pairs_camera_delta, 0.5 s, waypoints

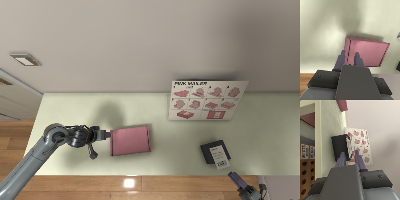R 444 403 745, -60 -71 37, -4 -43 -90, 30. L -245 195 766, 23 21 95, 97 -17 -19, 30. Base. Head -12 68. Camera 928, 0 -38 -92

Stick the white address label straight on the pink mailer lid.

R: position x=-28 y=-32 z=+23 | L: position x=+0 y=+0 z=+0 rotation rx=+0.0 ry=+0.0 rz=+0.1 | base forward=+0 left=+0 turn_left=+0.0
